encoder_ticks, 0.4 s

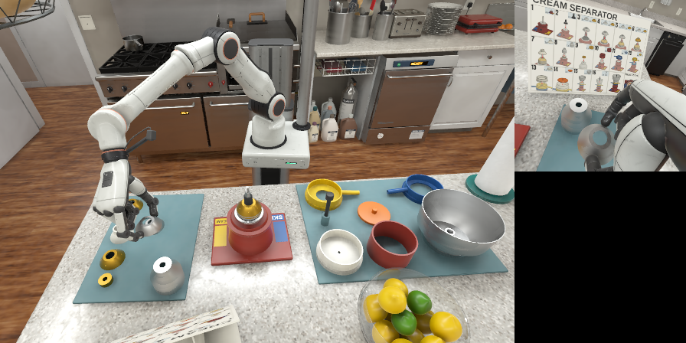R joints 39 32 79 26 63 -65, 679 -300 1049, 2 34 -94, 99 -10 -2, 34, tips 23 28 163, 22 105 163, 9 62 90, -14 59 81, -31 59 73. Torso joints 529. Base. Camera 1152 64 1653, -76 -9 -64, -9 100 -3
2496,2412,2944,2343,2765,1304,34,23,28,163,22,105,163,9,62,90,-14,59,81,-31,59,73,529,0,0,2048

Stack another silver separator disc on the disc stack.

2430,2253,3061,2308,2762,1401,20,24,52,155,26,82,155,9,64,89,-14,62,79,-30,59,72,529,0,0,2048
